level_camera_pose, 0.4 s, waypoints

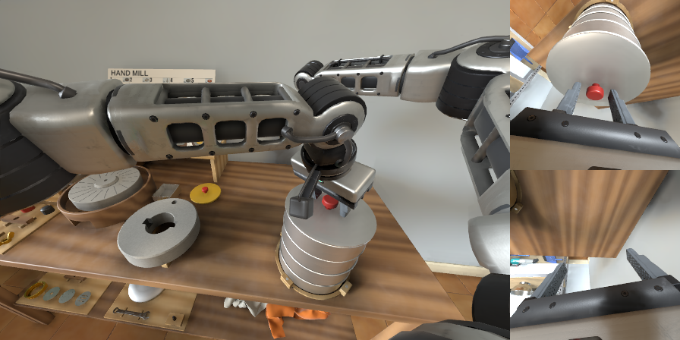R 225 238 512, 42 90 12, -27 0 96, 110. L 149 242 248, 35 90 27, -62 0 79, 52. Base. Camera 453, 0 56 83, 100 0 0
R556560378542590512473500596110 L537561312535590527438500579052 B500500500

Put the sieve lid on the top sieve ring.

L536556311535590527438500578052
